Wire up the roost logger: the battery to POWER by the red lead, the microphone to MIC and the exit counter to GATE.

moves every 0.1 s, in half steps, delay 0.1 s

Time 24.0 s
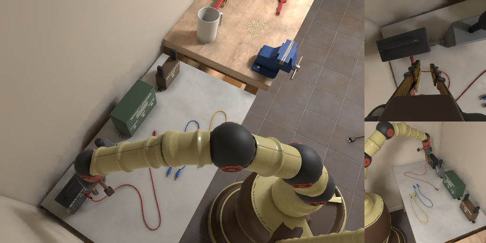C562 R422746309478598501565514575028e530635304

R549496563499522530500
R551494564499522530500
R551494564499524530500
R552496566497528523500
R552496566493532515500
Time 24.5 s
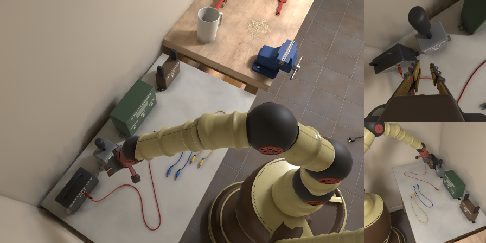C562 R435746326453588507573535559028e549622310

R550496566490534510500
R550496566487534503500
R552498566488534496500
R554496567488532490500
R555498565487528481500
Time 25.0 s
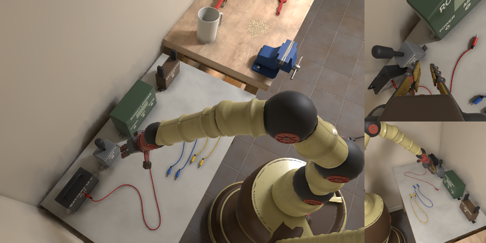C562 R448746344452587513585542531028e558618314

R555498565487524471500
R554502564488522467500
R554506564487520469500
R552518560487522469500
R547526553487522471500
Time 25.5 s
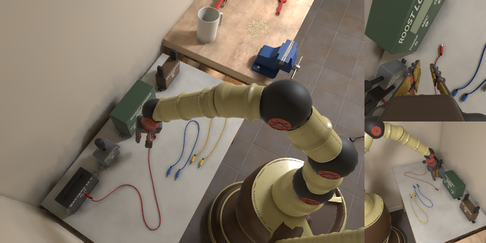C562 R462748360477597509597523507028e558619322

R537532540489524473500
R527532527489528476500
R517524514491526482500
R512516507494522488500
hold
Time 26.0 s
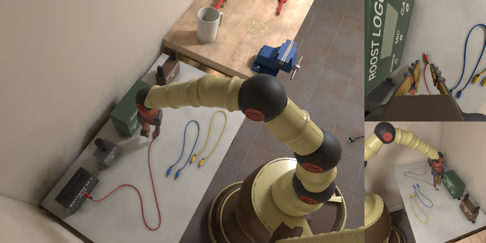C562 R469756369498600501599502483028e549626331

R504498501498504499500
hold
hold
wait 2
R501496498
hold
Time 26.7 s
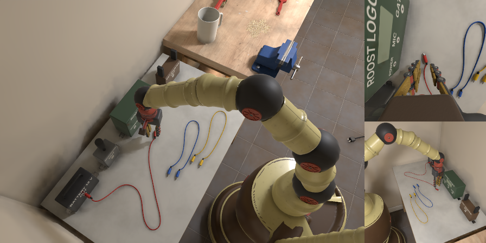C562 R469756369500600500598500480028e548627332

hold
hold
R502514501
R503530503
R504542501500502500500
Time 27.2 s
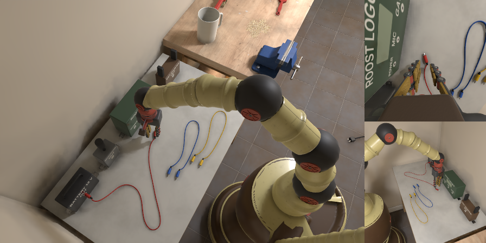C562 R469759369500600500598500480028e547628332

R504542501
R504532501
R504518501
hold
R503504500
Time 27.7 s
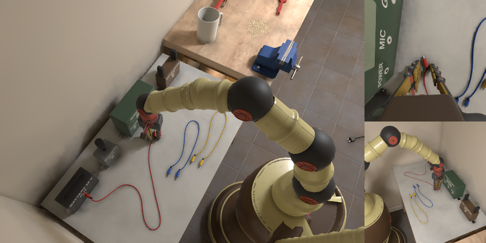C562 R469767369500600500598500479028e544632334

R503504500500500500472
hold
hold
hold
hold
hold
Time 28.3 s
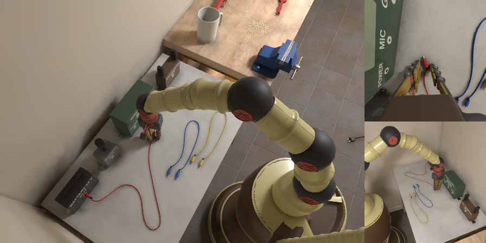C562 R469767369500600500598500479026e543632334

hold
hold
hold
hold
hold
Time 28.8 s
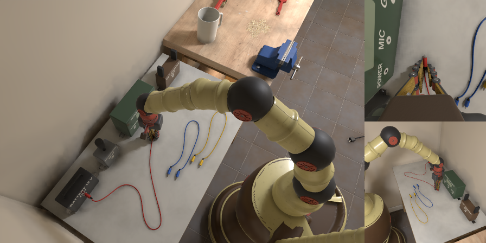C562 R469767369500600500598500479010e543632334

hold
R503498500
R501496498500498500500
R501490498502490504500
R500484500504480508500
R500476500507474513500
R499474502512470517500
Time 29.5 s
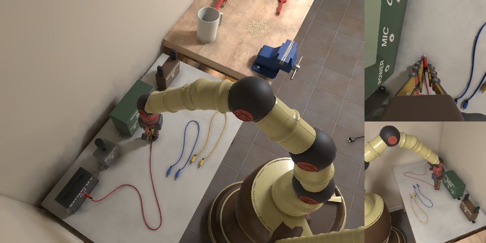C562 R469766369497600501599503486010e545631333

R500476500515470520500
R499478502515472523500
R496476502517474524500
R496476502520474524500
R497476500520476524500
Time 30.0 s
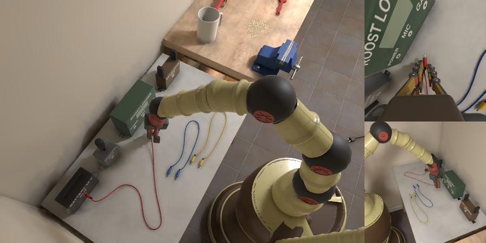C562 R468761369477597511597521514010e554624328

R497478500521476522500
R496476502520472516500
R494476501519468508500
R493478502517466498500
R494482501513466487500
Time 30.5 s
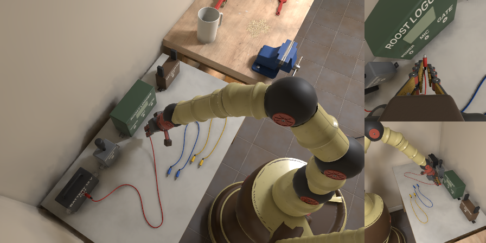C562 R466755370458589520585531542010e562619324

R490484500506468479500
R487488500502470476500
R487496500497474472500
R489502501495476471500
R492508501494476469500
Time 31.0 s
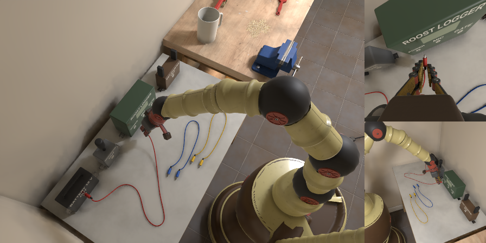C562 R463753370470594514574514566010e557621326

R493512502491476470500
R496512502490476471500
R497512503492474475500
R497510503494474482500
R495504503496478489500
